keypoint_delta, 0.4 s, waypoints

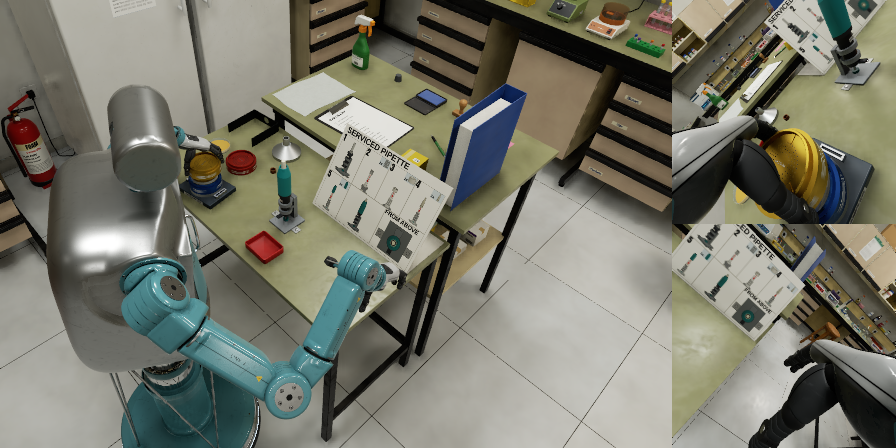R 149 1019 747, 0 100 0, 75 0 67, 96, tips 15 -12 123, 21 106 124, 4 106 125. L -395 1113 1320, 2 100 1, -84 3 -54, 96, tips 16 10 123, 21 -111 120, 4 -110 125. Base. Camera 1226, 3 72 69, 100 -4 0

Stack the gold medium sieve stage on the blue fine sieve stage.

R500500500 L497514501504500503496501498t498485502i499512504m501517502
